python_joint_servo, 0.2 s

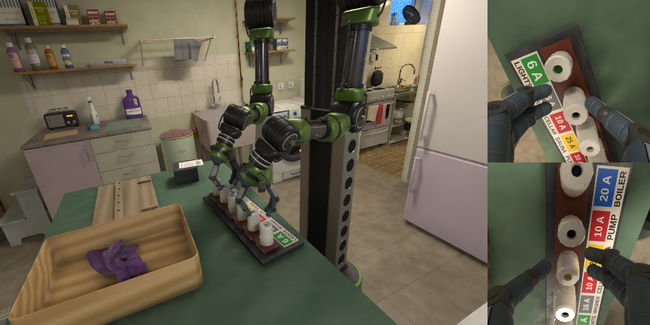R joints -34 2 98 -23 -67 -144, 478 0 125, 0 -1 -100, -100 -2 0, 38, tips 0 -28 145, 12 26 146, -12 28 147. L joints 3 -2 102 25 -69 140, 507 202 121, -1 0 -100, 83 -56 -1, 38, tips 0 28 145, 12 -28 147, -12 -27 146. Torso joints 817. Base. Camera 902 685 529, -55 -74 -38, -78 62 -7
right.servo_j([-0.596, 0.032, 1.716, -0.397, -1.170, -2.521])
right.gripper.move(0.038)
right.move_thumb(0.000, -0.028, 0.145)
right.move_index(0.012, 0.026, 0.146)
right.move_middle(-0.012, 0.028, 0.147)
left.servo_j([0.057, -0.033, 1.779, 0.432, -1.198, 2.445])
left.gripper.move(0.038)
left.move_thumb(0.000, 0.028, 0.145)
left.move_index(0.012, -0.028, 0.147)
left.move_middle(-0.012, -0.027, 0.146)
torso.move(0.817)
base.move(0.000, 0.000, 0.000)

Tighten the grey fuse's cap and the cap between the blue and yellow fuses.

right.servo_j([-0.526, -0.015, 1.770, -0.235, -1.097, -2.791])
right.gripper.move(0.039)
right.move_index(0.012, 0.027, 0.146)
right.move_middle(-0.012, 0.029, 0.146)
left.servo_j([-0.028, -0.061, 1.806, 0.261, -1.096, 2.738])
left.gripper.move(0.039)
left.move_thumb(0.000, 0.029, 0.145)
left.move_index(0.012, -0.029, 0.147)
left.move_middle(-0.012, -0.028, 0.146)
